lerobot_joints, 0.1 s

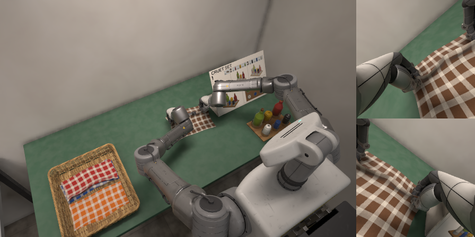R joints 68 47 -83 76 -132 48 -112, 735 -208 37, 2 0 -100, 100 -9 2, 0, tips 18 46 132, 24 62 135, 6 62 134, -11 58 131. L joints 65 22 -82 75 31 -59 79, 754 -9 37, 2 0 -100, -100 9 -2, 0, tips 18 -46 132, 25 -61 135, 6 -60 135, -11 -56 132. Torso joints 763. Base. Camera -33 403 1165, 55 -30 -78, -50 -87 -1
{"right_j1.pos": 68.5, "right_j2.pos": 47.5, "right_j3.pos": -82.7, "right_j4.pos": 76.2, "right_j5.pos": -132.1, "right_j6.pos": 48.5, "right_j7.pos": -112.0, "right_grip.pos": 0, "right_thumb_x.pos": 18.0, "right_thumb_y.pos": 46.2, "right_thumb_z.pos": 131.9, "right_index_x.pos": 24.2, "right_index_y.pos": 62.3, "right_index_z.pos": 134.9, "right_middle_x.pos": 6.0, "right_middle_y.pos": 61.8, "right_middle_z.pos": 134.4, "right_ring_x.pos": -11.5, "right_ring_y.pos": 58.1, "right_ring_z.pos": 131.3, "left_j1.pos": 64.5, "left_j2.pos": 22.4, "left_j3.pos": -82.0, "left_j4.pos": 75.0, "left_j5.pos": 30.6, "left_j6.pos": -59.2, "left_j7.pos": 79.2, "left_grip.pos": 0, "left_thumb_x.pos": 17.9, "left_thumb_y.pos": -46.0, "left_thumb_z.pos": 132.3, "left_index_x.pos": 25.0, "left_index_y.pos": -60.6, "left_index_z.pos": 135.4, "left_middle_x.pos": 6.3, "left_middle_y.pos": -59.7, "left_middle_z.pos": 134.9, "left_ring_x.pos": -11.3, "left_ring_y.pos": -55.8, "left_ring_z.pos": 131.6, "t1.pos": 763.1, "forward.pos": 0.0, "left.pos": 0.0, "turn_left.pos": 0.0}

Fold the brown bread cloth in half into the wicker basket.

{"right_j1.pos": 69.3, "right_j2.pos": 48.4, "right_j3.pos": -82.5, "right_j4.pos": 77.4, "right_j5.pos": -131.1, "right_j6.pos": 49.4, "right_j7.pos": -112.5, "right_grip.pos": 0, "right_thumb_x.pos": 18.0, "right_thumb_y.pos": 55.2, "right_thumb_z.pos": 128.8, "right_index_x.pos": 23.1, "right_index_y.pos": 54.1, "right_index_z.pos": 131.7, "right_middle_x.pos": 5.9, "right_middle_y.pos": 58.3, "right_middle_z.pos": 132.8, "right_ring_x.pos": -11.5, "right_ring_y.pos": 58.5, "right_ring_z.pos": 131.2, "left_j1.pos": 65.9, "left_j2.pos": 23.3, "left_j3.pos": -82.3, "left_j4.pos": 76.5, "left_j5.pos": 32.0, "left_j6.pos": -60.0, "left_j7.pos": 79.6, "left_grip.pos": 0, "left_thumb_x.pos": 19.0, "left_thumb_y.pos": -57.1, "left_thumb_z.pos": 128.5, "left_index_x.pos": 23.3, "left_index_y.pos": -50.2, "left_index_z.pos": 131.5, "left_middle_x.pos": 6.1, "left_middle_y.pos": -56.3, "left_middle_z.pos": 133.6, "left_ring_x.pos": -11.3, "left_ring_y.pos": -55.8, "left_ring_z.pos": 131.5, "t1.pos": 763.0, "forward.pos": 0.0, "left.pos": -0.1, "turn_left.pos": 0.0}
